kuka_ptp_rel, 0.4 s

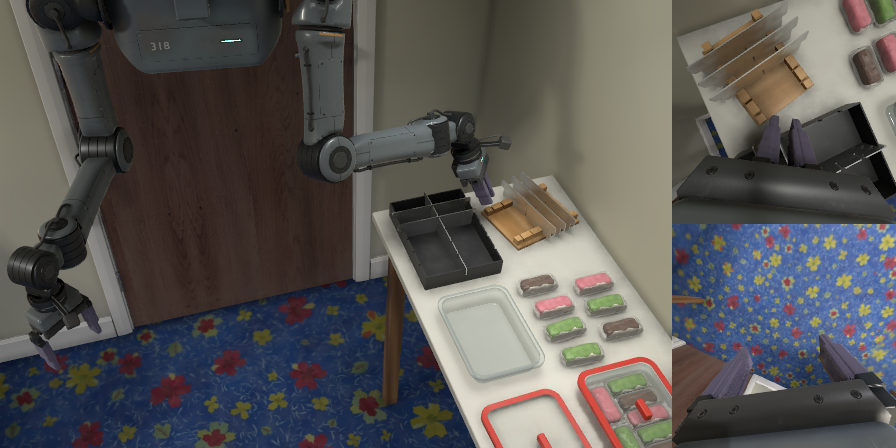R joints 2 -5 11 98 20 -97 102, 441 -296 150, 7 11 -99, 73 -68 -2, 94. L joints 33 -8 121 105 5 -67 114, 79 619 102, 18 40 -90, 91 -41 0, 16. Torso joints 628. Base. Camera 1463 115 1429, -71 7 -70, 11 99 -1

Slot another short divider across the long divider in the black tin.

L: PTP_REL {A1 -4.71, A2 8.38, A3 -0.14, A4 -8.66, A5 -7.93, A6 -7.30, A7 -6.78}
